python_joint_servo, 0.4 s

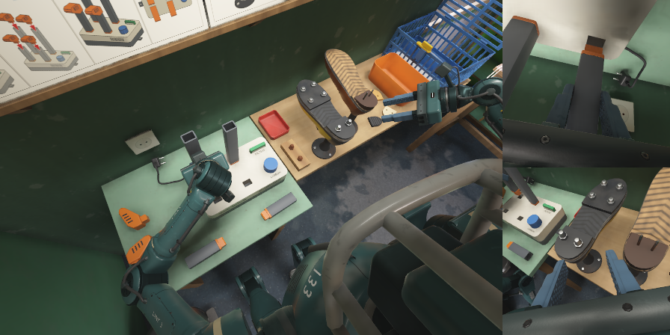R joints 113 108 -101 112 -57 65 -45, 385 -410 246, 54 56 -62, 71 -70 -1, 52. L joints 49 28 -47 120 25 -105 57, 509 134 167, 64 4 -76, -6 100 0, 34. Torso joints 369. Base. Camera 169 149 797, 37 -21 -90, -45 -89 2
right.servo_j([1.974, 1.893, -1.762, 1.962, -1.000, 1.126, -0.782])
right.gripper.move(0.052)
left.servo_j([0.862, 0.491, -0.826, 2.086, 0.437, -1.833, 1.001])
left.gripper.move(0.034)
torso.move(0.369)
base.move(0.000, 0.000, 0.000)

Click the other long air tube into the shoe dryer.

right.servo_j([1.975, 1.893, -1.760, 1.961, -1.000, 1.128, -0.781])
left.servo_j([0.864, 0.508, -0.843, 2.088, 0.443, -1.814, 1.015])
left.gripper.move(0.020)
